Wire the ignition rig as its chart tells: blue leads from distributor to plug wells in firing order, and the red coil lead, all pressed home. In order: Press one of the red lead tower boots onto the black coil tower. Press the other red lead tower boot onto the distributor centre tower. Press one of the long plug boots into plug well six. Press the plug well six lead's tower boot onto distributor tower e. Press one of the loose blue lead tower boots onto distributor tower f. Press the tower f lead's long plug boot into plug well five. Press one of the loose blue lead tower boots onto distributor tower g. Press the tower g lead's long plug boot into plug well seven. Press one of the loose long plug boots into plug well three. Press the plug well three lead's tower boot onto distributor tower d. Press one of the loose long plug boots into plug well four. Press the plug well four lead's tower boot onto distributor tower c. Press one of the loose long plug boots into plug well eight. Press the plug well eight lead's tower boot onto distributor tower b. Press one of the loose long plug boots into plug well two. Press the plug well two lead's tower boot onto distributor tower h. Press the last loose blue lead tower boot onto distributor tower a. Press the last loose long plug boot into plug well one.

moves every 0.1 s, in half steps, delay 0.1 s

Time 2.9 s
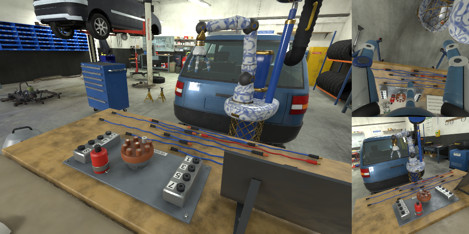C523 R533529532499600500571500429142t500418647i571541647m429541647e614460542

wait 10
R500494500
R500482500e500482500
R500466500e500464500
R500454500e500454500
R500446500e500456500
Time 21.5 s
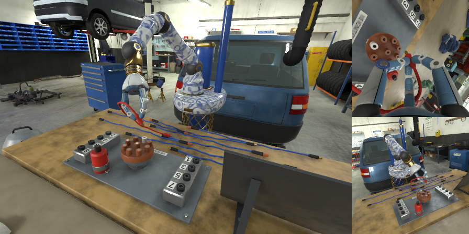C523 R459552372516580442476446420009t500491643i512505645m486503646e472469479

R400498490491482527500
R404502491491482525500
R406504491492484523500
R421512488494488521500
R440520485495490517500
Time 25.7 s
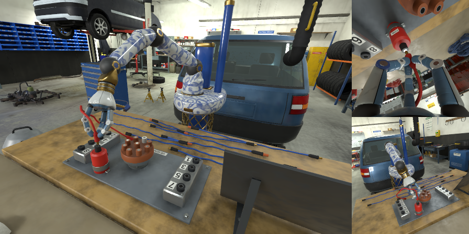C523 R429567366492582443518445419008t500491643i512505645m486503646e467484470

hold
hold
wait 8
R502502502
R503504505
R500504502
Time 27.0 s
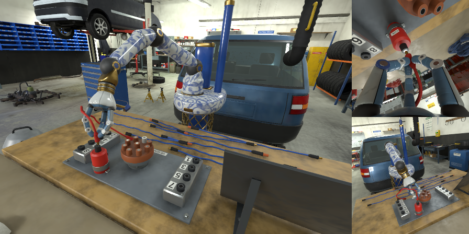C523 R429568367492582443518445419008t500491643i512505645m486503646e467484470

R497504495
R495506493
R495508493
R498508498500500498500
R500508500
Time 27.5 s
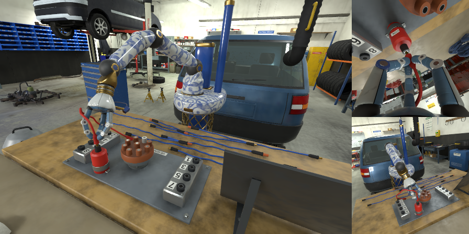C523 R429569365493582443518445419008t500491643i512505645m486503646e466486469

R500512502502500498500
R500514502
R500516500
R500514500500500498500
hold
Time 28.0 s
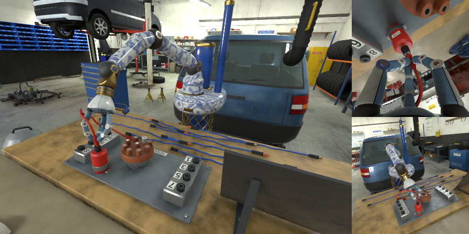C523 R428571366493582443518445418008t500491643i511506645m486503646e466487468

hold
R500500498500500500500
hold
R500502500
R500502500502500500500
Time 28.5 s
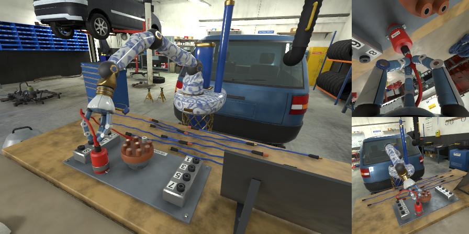C523 R428571366494582443517445419008t500491643i512505645m486503646e466487469

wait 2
Rt500506497i484492491m518494490
Rt500502499i490496495m512497494
R502502500t500495502i499501499m503502499
Rt500491503i504504501m498505501
Rt500491503
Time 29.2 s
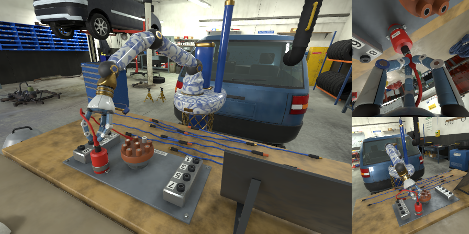C523 R429571366493582444517445418014t500487645i513507645m484504646e466487468

R500502500i504503502m499505501
R500500498t500498501i502501501m500506500
R500498498m501506500
R501496496t500501500
R499494496m502502500
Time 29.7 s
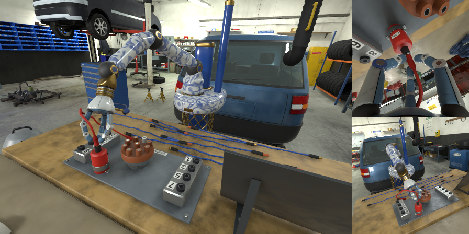C523 R429571365494582444517445418022t500481647i516509647m483511647e466487468

R499494496
Rm501500500
R500496498m500499500
hold
Rm500499500
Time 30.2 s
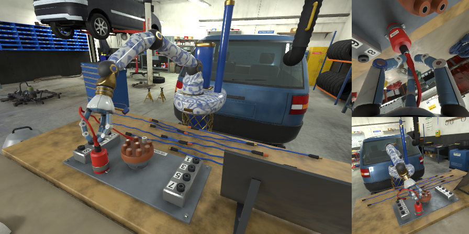C523 R429571365494582444517445418021t500481647i516509647m485511647e466488467

Rm500499500
Ri496498500m503497500
Ri495497500m504496500
Rm500499500
Ri495497500
Ri495497500
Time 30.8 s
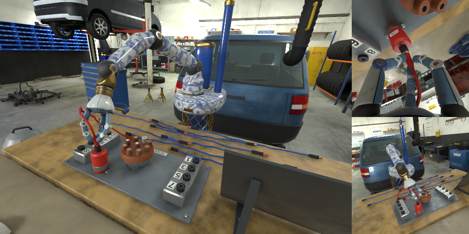C523 R429570364494582444517445418017t500481647i512507647m485509647e466487467

Rt500504499i496498498m505497498
Rt500514494i484491489m519489490
Rt500522489i476486481m527484482
Rt500521489m526485482
Rt500521489i476487482
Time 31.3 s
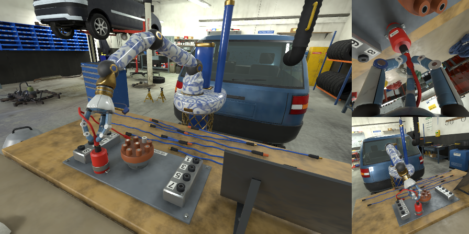C523 R429570365494582444517445418012t500483646i510505646m488508647e466487467

Rt500523487i474485479m528484479
Rt500525485i471484476m530482476
Rt500527484i469483473m532481473
hold
hold
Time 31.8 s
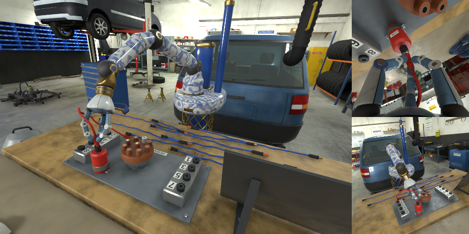C523 R429570365494583444517446418011t500484646i509505646m488508646e466488467

R500504498499500504500
R500512498501500506500
R502518498503500507500
R502524498501500504500
R501530496502500502500
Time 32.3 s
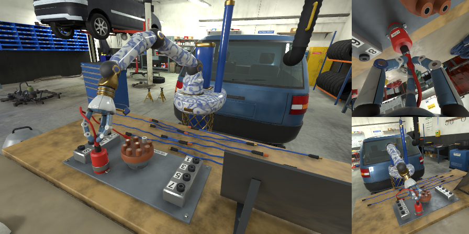C523 R429571365490582444520447418011t500485645i509507646m489509646e468487466

R501534496
R501532496
hold
hold
hold
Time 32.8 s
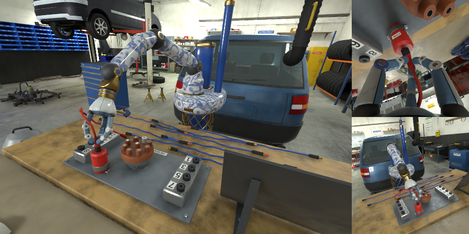C523 R429573365489583445520447417011t500487645i508508645m489510646e468487466

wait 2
R498520498t500521488i473481478m529480477
R500518498t500510495i487489490m516487489
R500514498t500497501i504499499m499497498
R500510498t500492502i510503501m493500500
R500504500t500491502i511503501m492500500
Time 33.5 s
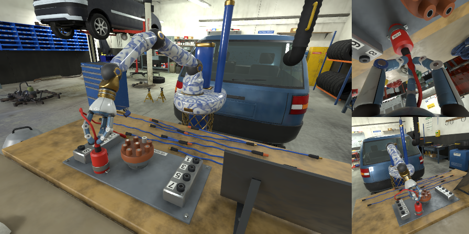C523 R429573365490583445520447417015t500485645i511509645m487511646e468487466

R502498500t500492502i509503501m493500500
R502494502t500497501i503501501
Rt500501500m497501500
R497496506
R498494512i499500500
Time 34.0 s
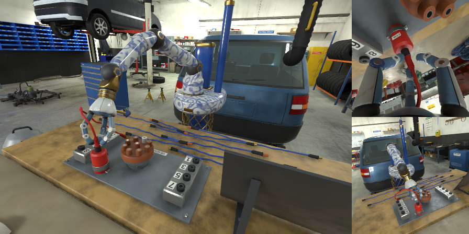C523 R429573365490583445520448417030t500477647i520511647m479511646e468486466

R494488521m500501501
R493484529
R499476540503504496500m501501501
R511472551506508491500m501500500
R529472554511514484500m502500500
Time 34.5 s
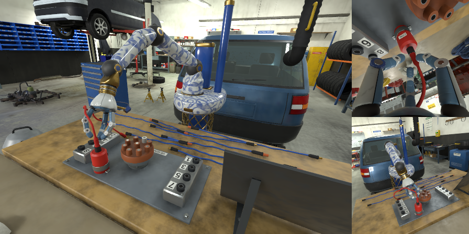C523 R429569373490584446517448416030t500478647i519511647m479512647e468479473

R547474553516520479500
R573480548523528472500
R590486545528534468500
R600490540532540467500
R605490539537544466500
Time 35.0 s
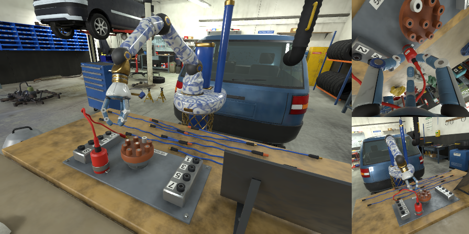C523 R446564386499593462485463408028t500478647i519511647m481512647e480466474

R607492540538544468500
R607492540539544473500
R609492540543544475500
R607492540543546477500
R603494539542544481500
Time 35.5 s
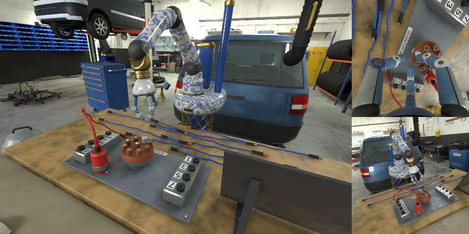C523 R475562397515599492444502418028t500478647i519511647m481512647e492462469

R599494536541542485500
R586494532539536489500
R569496525532528492500
R547498519523518494500
R530498512515512497500
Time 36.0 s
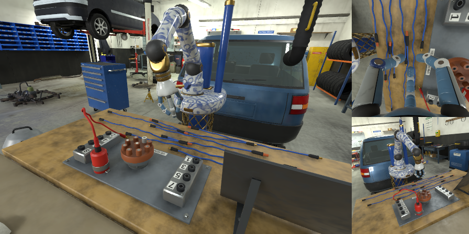C523 R497560405527595516422531445028t500478647i519511647m481512647e500462465

R515498505
hold
hold
hold
R493502503502506502500t500497500i503501500m497501500
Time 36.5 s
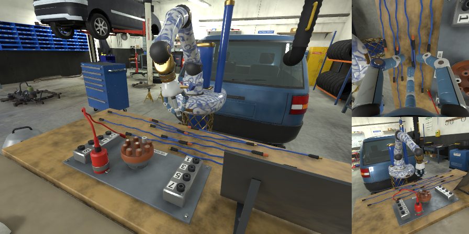C523 R500560406529594519421535450028t500478647i519511647m481512647e500462464

R485506505501512506500
R474508508502522513500i502501500
R463512512503532519500t500499500
R450516515504544525500
R440520518503554527500
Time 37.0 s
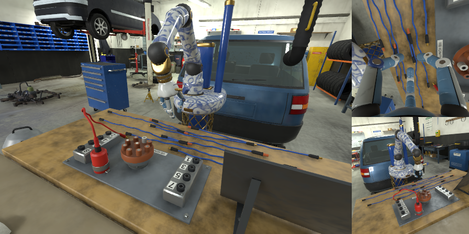C523 R491563409521597515407524472034t500475647i522512647m478513647e502460466

R434522519501558529500
R431522520499560530500
R431522520494562531500
R433522521493562529500
R433524521491562527500
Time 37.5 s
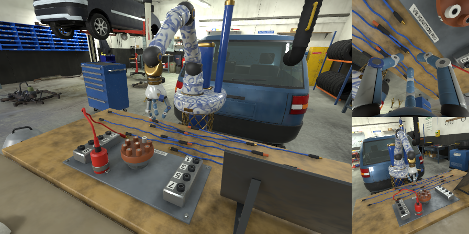C523 R473569414502600507404500527034t500475647i522512647m478513647e505458467

R431524520489562526500
R431524520485562526500
R431524520483562525500
R431524520481562525500
R433526521478560522500
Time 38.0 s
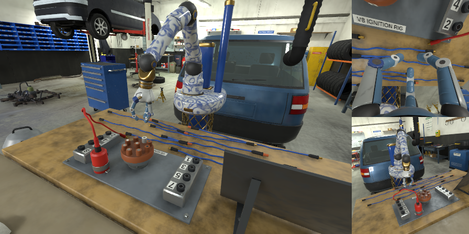C523 R454576420481598499436488576034t500475647i522512647m478513647e507459465

R436528519476556520500
R438530515478550518500
R447536511481540515500
R456540506486528510500
R467538504491516506500
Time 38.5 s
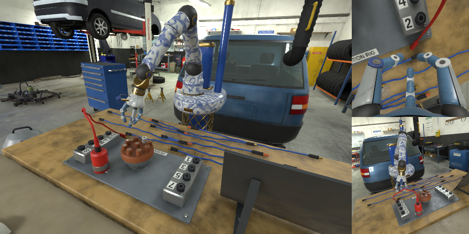C523 R438584424466594493474498597034t500475647i522512647m478513647e505465459

R478534500495508503500
R488526498
R494518499
hold
R500502500
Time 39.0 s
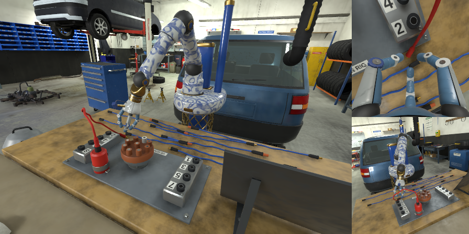C523 R434590424464593492478499597034t500475647i522512647m478513647e502469456

hold
hold
R500498502500494500500t500502499i498499499m503498499
R498496502503488496500t500506498i492496497m509495497
R495494503505478493500t500501500i498499499m503498499
R495494505506466491500t500505498i493496497m507496497
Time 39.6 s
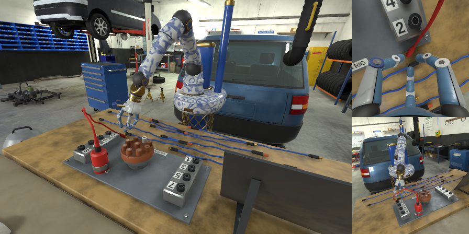C523 R434590424467594491469498595024t500479646i517510645m483510645e499468458

R492492509506454489500t500499501i502501501m498501501
R490490510506444487500t500502500i498499500m502499500e424484563
R488488510504438487500t500498501i503502502m496502502e418488571
R488488512501436486500t500499501e424496572
R490488512499436486500e429504568
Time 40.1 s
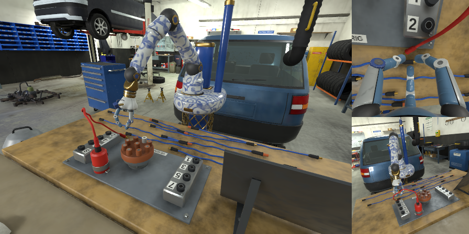C523 R433588426484597484426499568025t500479646i517510646m482510646e482465474

R490488510496436487500e433510567
R488490510494436489500e435514566
R488492512492434488500
R490492512490434490500i501500500
R490490512485436491500
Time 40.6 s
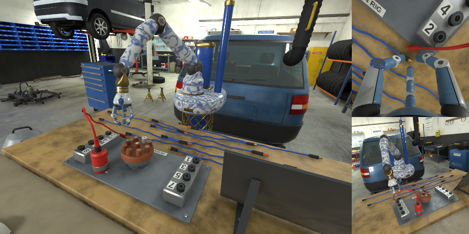C523 R431585429505597476401509514027t500478647i518511646m481511647e466469490

R490490510483438493500
R490492510481438493500
R490492510479438494500
R490492512476438496500
R490494512474440495500
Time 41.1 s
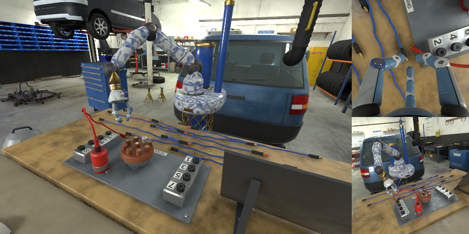C523 R429582431525591468410510457028t500478647i519511646m481511647e455478503

R490496508472444497500e460556544
R493504503474452497500
R494512497478460498500
R498522489484470499500
R499530484488482500500
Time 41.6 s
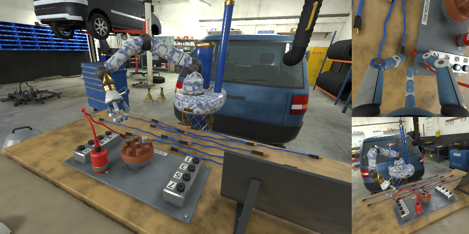C523 R427584431541584463436498423028t500478647i519511646m481511647e447492510

R501534482492492501500
R504532480
R503524484500500500500
R500516490
R499508496
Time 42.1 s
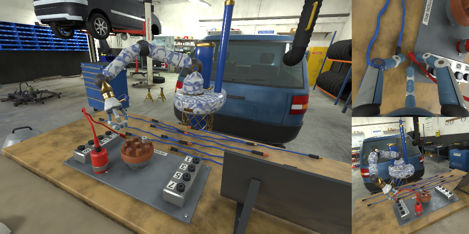C523 R428591427542582462439495421028t500478647i519511646m481511647e445499506

hold
hold
R503506494500500498500
R502512490501502496500
R502518486501502496500
R503520484499502496500
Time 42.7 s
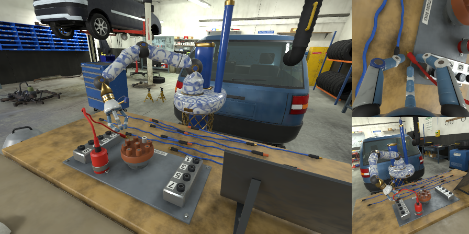C523 R428593425543582462438497422028t500478647i519511646m481511647e444501504

R502520486
R502516488
R501512492
R501508494
hold
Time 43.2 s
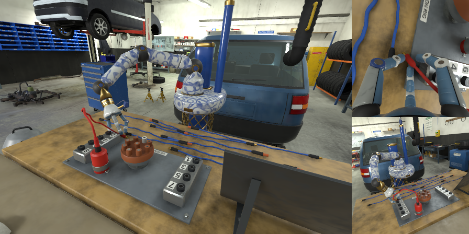C523 R428598422544581462438497422028t500478647i519511646m481511647e443505502

R500502500
hold
R500500500
Rt500503500i498499500m503499500
R502500500t500509500i493496500m507496500
Rt500507500i494497500m505497500
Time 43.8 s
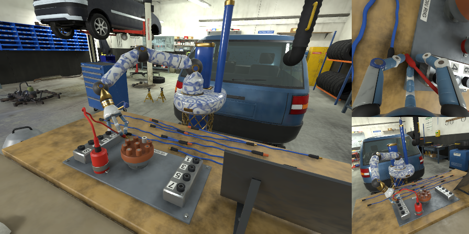C523 R428598422544581462438497422025t500480647i518510646m483510647e443506502

R502498500t500505498i494497498m506496497
Rt500509495i488493493m512493493
Rt500514492i483490489m518490489
Rt500512494
Rt500510495i484492491m517492491
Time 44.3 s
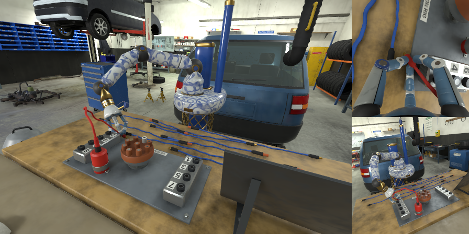C523 R429598422544581462438497422012t500488645i513507645m487506645e443505502

hold
Rm516493491
hold
hold
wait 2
R500486500
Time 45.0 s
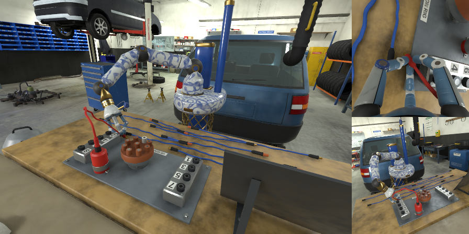C523 R429598422544581462438497422011t500488645i513506645m488506645e443505502

R502472500i483493491m517494491
R502464502
R500466502
R500478500
hold
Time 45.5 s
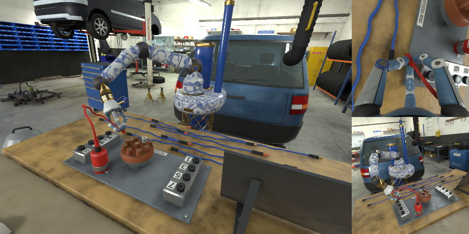C523 R429591422544581461438497422011t500488645i514507645m488506645e445500503

hold
hold
R502494498
R507488493500500502500
R515478484499500508500i482494491
R523470474498502514500
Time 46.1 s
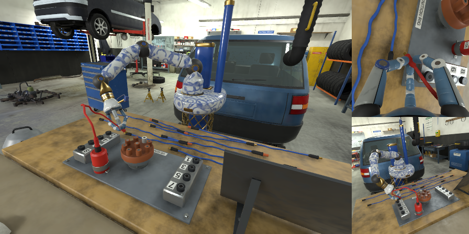C523 R430588421542582461438495422011t500488645i513507645m488506646e446497503

R535460462496502522500
R546452449495502526500m518494490e535430488
R555448441495502530500t500508496
R558448437494502533500i482493490
R558448437494502533500
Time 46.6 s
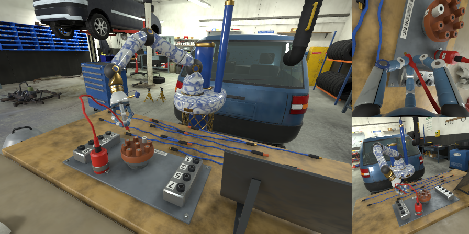C523 R442576407520588457439477424011t500489645i513507645m488506646e456478497

R560446436494502533500m519495490
R558448435494502533500
R558448435494502533500
R556452437494502533500
R551458440494504531500
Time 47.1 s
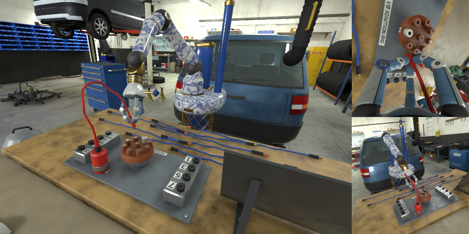C523 R456563389493588453448456426011t500489645i513508645m488506646e480461483

R542474447495504526500
R531490453496502522500t500507497
R517510462499500516500
R507524471500500510500m520495489
R498532479
